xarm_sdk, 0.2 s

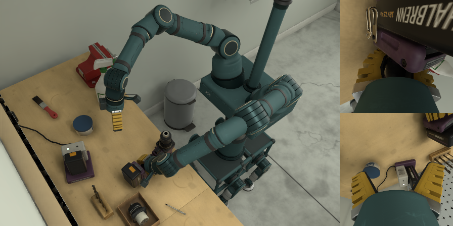R 692 -138 198, 20 6 -98, 30 95 12, 87. L 664 29 39, 12 -61 -79, 20 -76 62, 29. Camera 998 565 1234, -39 -46 -80, -79 61 3
right.set_servo_cartesian([691.6, -138.5, 198.4, 172.9, 9.8, 161.0])
right.set_gripper_position(848)
left.set_servo_cartesian([663.5, 29.3, 38.9, 142.0, 2.0, 13.3])
left.set_gripper_position(281)

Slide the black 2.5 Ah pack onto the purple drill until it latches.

right.set_servo_cartesian([689.6, -138.8, 200.4, 172.9, 9.8, 161.0])
left.set_servo_cartesian([662.0, 31.0, 38.7, 142.1, 1.1, 12.8])
left.set_gripper_position(0)
